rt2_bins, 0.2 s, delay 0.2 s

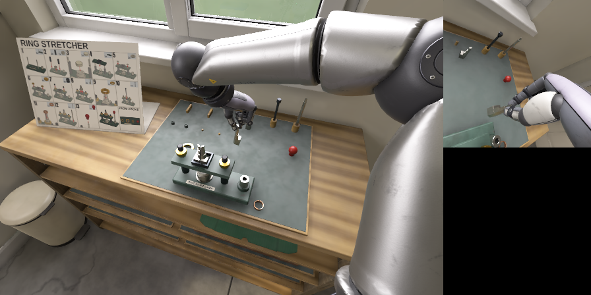R 483 -132 996, -1 0 -100, 17 -99 0, 0, tips 13 34 104, 14 47 105, 6 37 56, -8 35 50. Base. Head -12 49. Camera 128 -18 1337, 65 -14 -75, -21 -98 0

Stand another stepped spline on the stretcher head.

0 126 139 126 127 130 125 255 128 128 128 128 128 128 128 128 128 128 128 128 128 128 128 128 128
